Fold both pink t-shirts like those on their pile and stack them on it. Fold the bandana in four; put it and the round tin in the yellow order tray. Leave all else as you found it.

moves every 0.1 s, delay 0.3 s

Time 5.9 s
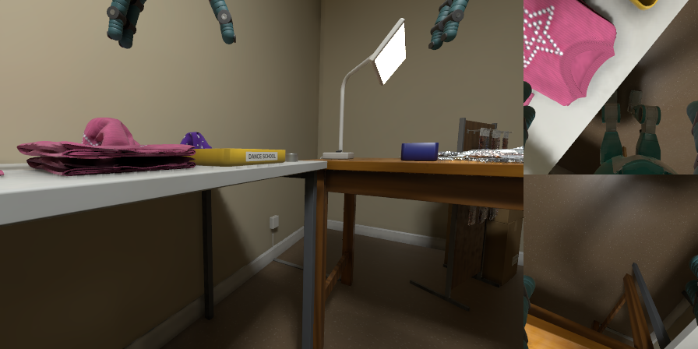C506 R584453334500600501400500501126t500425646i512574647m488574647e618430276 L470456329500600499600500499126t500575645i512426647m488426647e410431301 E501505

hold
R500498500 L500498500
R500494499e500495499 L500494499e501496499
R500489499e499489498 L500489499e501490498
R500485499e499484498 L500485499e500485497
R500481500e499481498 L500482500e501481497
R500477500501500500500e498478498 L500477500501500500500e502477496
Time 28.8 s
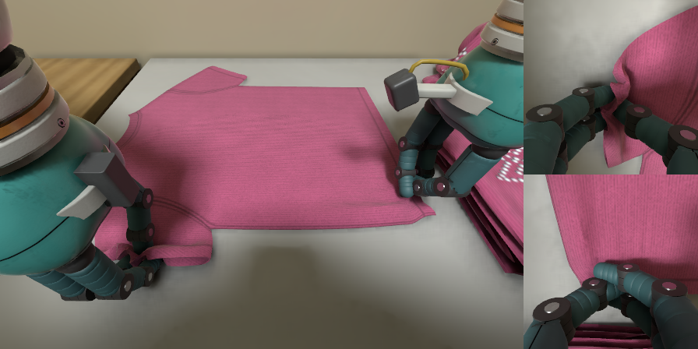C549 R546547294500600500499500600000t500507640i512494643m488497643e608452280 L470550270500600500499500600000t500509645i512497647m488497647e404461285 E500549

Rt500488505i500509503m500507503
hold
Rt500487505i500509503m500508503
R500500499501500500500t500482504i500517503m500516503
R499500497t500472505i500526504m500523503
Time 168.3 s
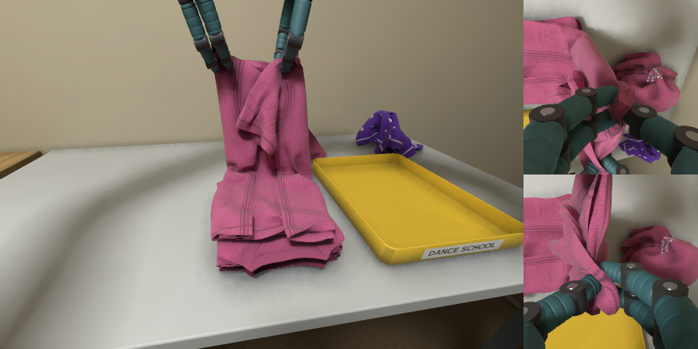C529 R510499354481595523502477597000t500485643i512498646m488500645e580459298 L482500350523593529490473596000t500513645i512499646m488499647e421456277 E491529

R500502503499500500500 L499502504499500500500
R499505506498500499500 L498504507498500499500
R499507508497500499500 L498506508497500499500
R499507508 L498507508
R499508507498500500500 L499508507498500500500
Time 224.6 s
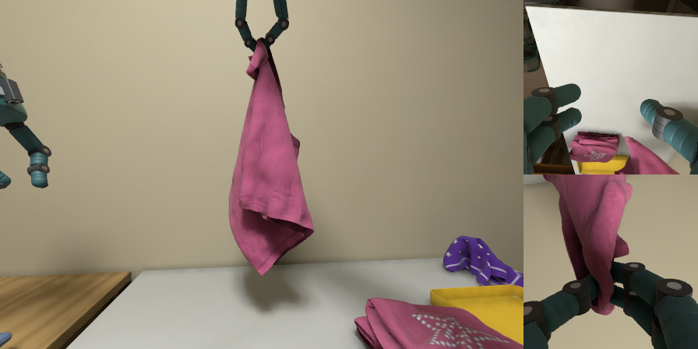C500 R499432358493571570400498492000t500487643i512500645m488500646e549441287 L414499326534594503489500599050t500534645i512467646m488467646e383467255 E494500

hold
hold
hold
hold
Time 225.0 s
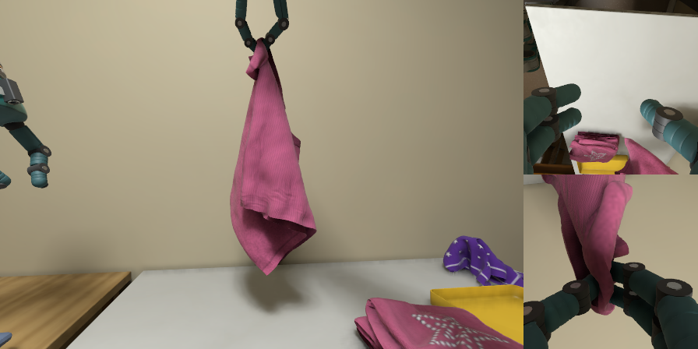C500 R499432358493571570400498492000t500487643i512500645m488500646e549441287 L414499326534594503489500599050t500534645i512467646m488467646e383467255 E494500

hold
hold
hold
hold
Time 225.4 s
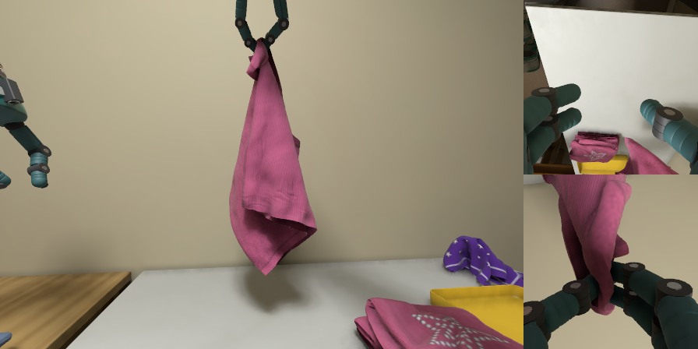C500 R499432358493571570400498492000t500487643i512500645m488500646e549441287 L414499326534594503489500599050t500534645i512467646m488467646e383467255 E494500

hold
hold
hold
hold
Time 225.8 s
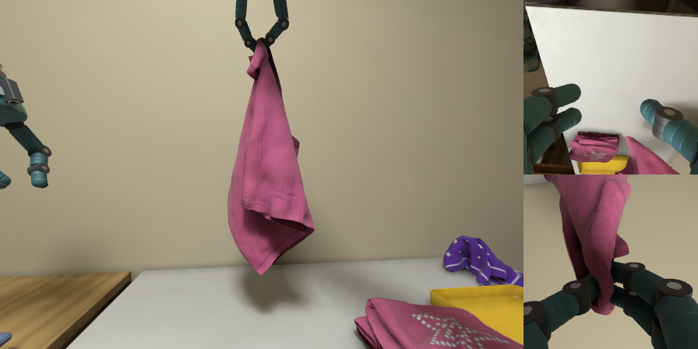C500 R499432358493571570400498492000t500487643i512500645m488500646e549441287 L414499326534594503489500599050t500534645i512467646m488467646e383467255 E494500

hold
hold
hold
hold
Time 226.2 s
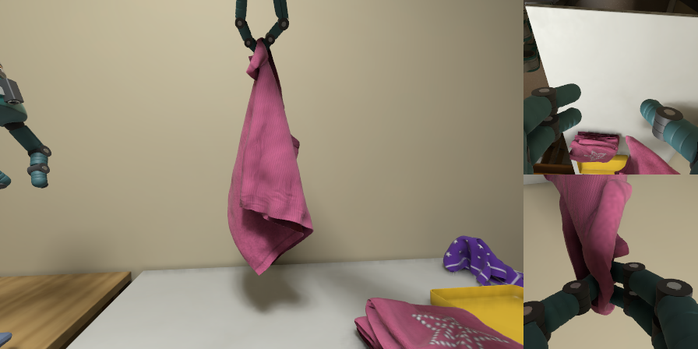C500 R499432358493571570400498492000t500487643i512500645m488500646e549441287 L414499326534594503489500599050t500534645i512467646m488467646e383467255 E494500

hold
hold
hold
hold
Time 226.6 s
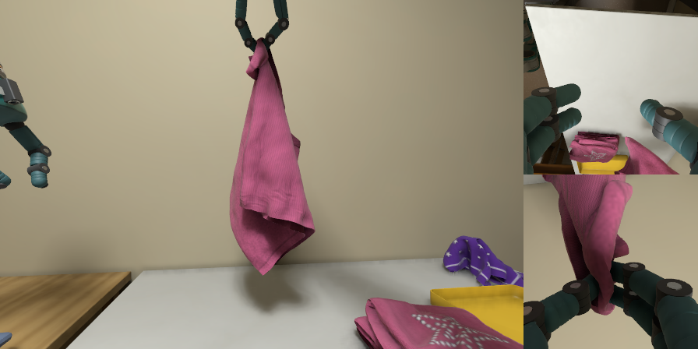C500 R499432358493571570400498492000t500487643i512500645m488500646e549441287 L414499326534594503489500599050t500534645i512467646m488467646e383467255 E494500

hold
R501500500500499499500 L501500501500500499500t500505500i500495500m500495500
R501500499500497497500 L502500501500500498500
R502500499500495496500 L503500501500500497500
R502499499500495496500 L503500502501500496500
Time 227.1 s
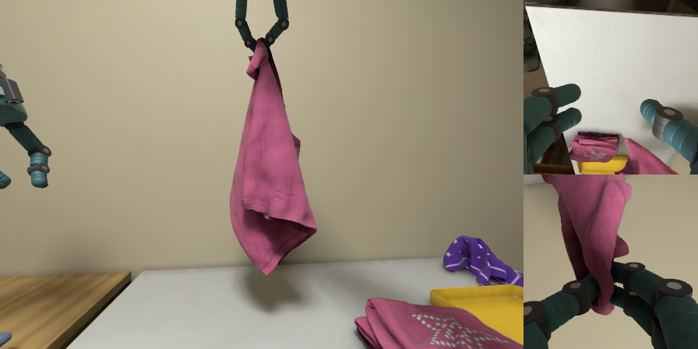C500 R499432358493571570400498492000t500487643i512500645m488500646e549441287 L414499326534594503489500599050t500534645i512467646m488467646e383467255 E494500

R503499499500494495500 L503500502501500496500
R503499498500492494500 L504501502500500495500
R503500498500491493500 L506501503500500494500
R504500499500490492500 L506500504501500494500
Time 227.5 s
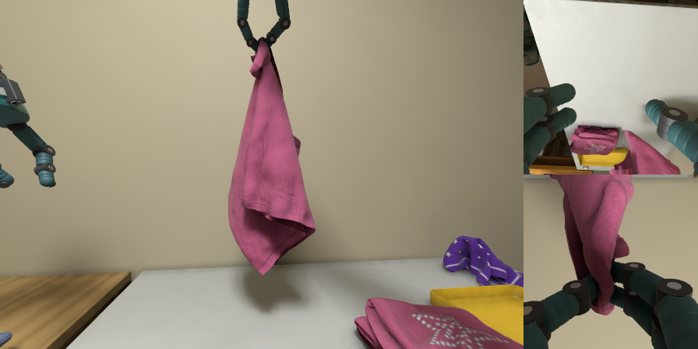C500 R500432357492571569401504485000t500487643i512500645m488500646e550441287 L415499327538592504489500599059t500539645i512462646m488463646e383468255 E494500

R504500498499489491500 L506500504501500493500
R504499497499489490500 L507500504501500493500
R504499498500489490500 L507501504501500492500
R504499498500489490500 L507501504501500492500
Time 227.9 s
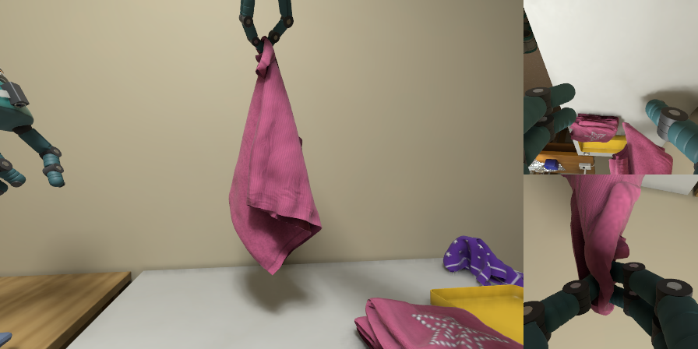C500 R501432357490573568405515471000t500487643i512500645m488500646e552441287 L418499328546589505489500599059t500539645i512462646m488462646e383470255 E494500

R505500498500488490500 L507501504501500492500
R505499497500488490500 L507500504501500493500
R504500497499488490500 L507500504501500493500
R504499497499488490500 L508500504501500492500
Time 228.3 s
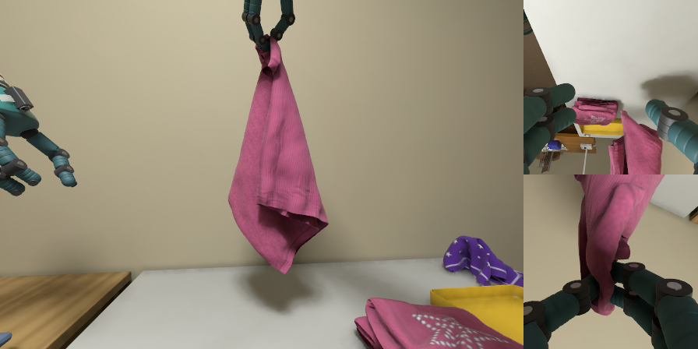C500 R503432356490575566415528455000t500487643i512500645m488500646e554440287 L421499330556582506489500599059t500539645i512462646m488462646e384473256 E494500

R504499498500489491500 L507501504501500492500
R504499498500488491500 L507502504501500492500
R504499498500488490500 L507501504501500492500
R505499498500489490500 L507500504500500493500
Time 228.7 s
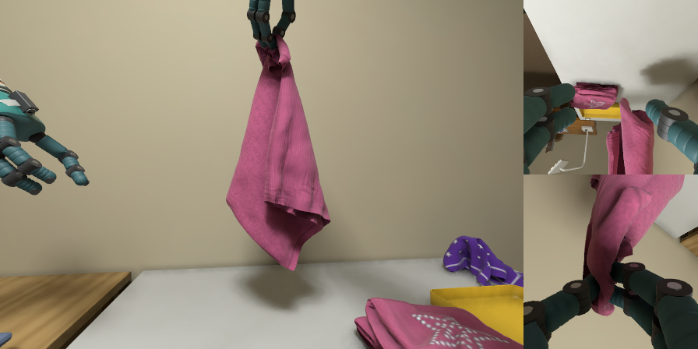C500 R505432354490577564430540441000t500487643i512500645m488500646e555439286 L425499332565575507489500599059t500539645i512462646m488462646e384475257 E494500

R504500498500489490500 L508501504500500493500
R504500498499488490500 L508501504501500492500
R504500498499488490500 L507501505501500492500
R504499497500488491500 L507500505501500492500
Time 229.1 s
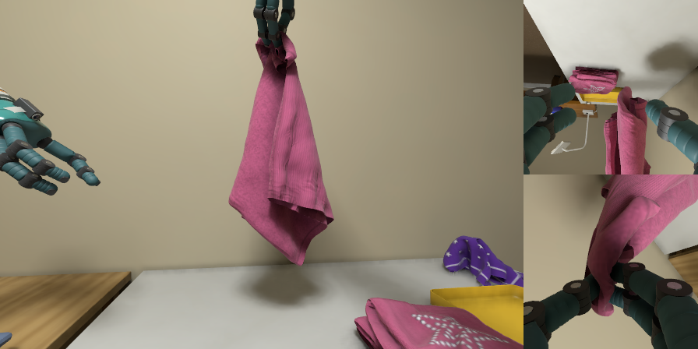C500 R507431353490578562447549430000t500487643i512500645m488500646e556437286 L428499334573568507489501599059t500539645i512462646m488462646e385478258 E494500

R504499497500488491500 L508501504501500492500
R505500498500489490500 L507501504501500493500
R504499498500490491500 L507501504501500493500
R503499498500490492500 L506501503501500493500
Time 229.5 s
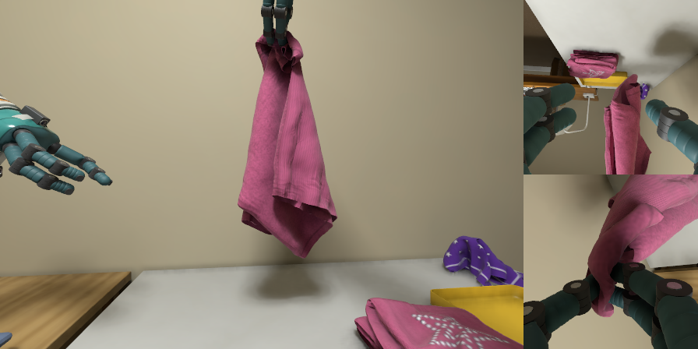C500 R509431352491580560468554422000t500487643i512500645m488500645e557436285 L431499336581558508490500599059t500539645i512462646m488462646e386482259 E494500

R503500498500491492500 L505501503501500494500
R503500498500492493500 L505500503501500495500
R503500498500493494500 L505501502500500495500
R502500499499494495500 L504500502500500496500
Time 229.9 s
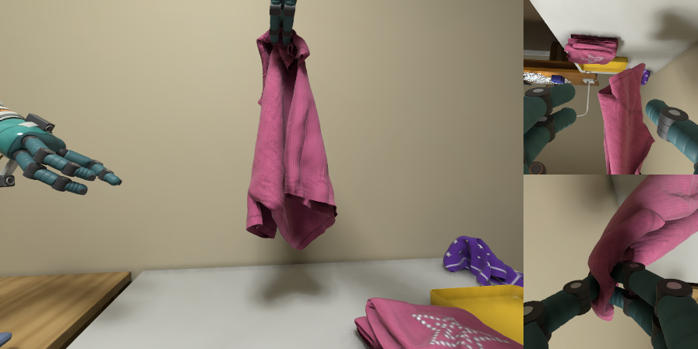C500 R510431352493581558488557419000t500487643i512500645m488499645e558435285 L434499337586549509490500599059t500539645i512462646m488462646e388485259 E494500

R501500499499495496500 L503500502500500497500
R501499499500496497500 L502500501500500498500
hold
L501500500
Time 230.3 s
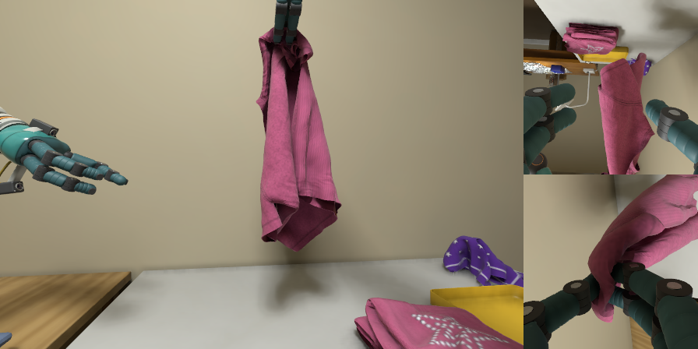C500 R511431351494582557501557418000t500487643i512500645m488499645e558435284 L436499338589544509490500599059t500539645i512462646m488462646e389488260 E494500

hold
hold
hold
hold
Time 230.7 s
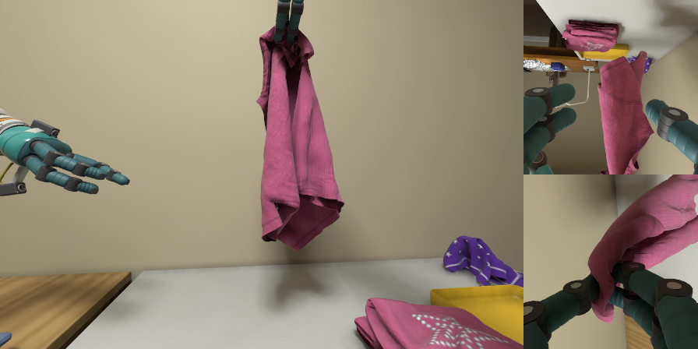C500 R512431351494582557505557418000t500487643i512500645m488499645e558434284 L437499338590543509490500599059t500539645i512462646m488462646e389488260 E494500

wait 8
R500500500
hold
R500500500500502501500 L500500500501500499500
R500500500500505503500 L501500500
R499500500500506504500 L501500499
R499500500500506504500 L501500499500499500500
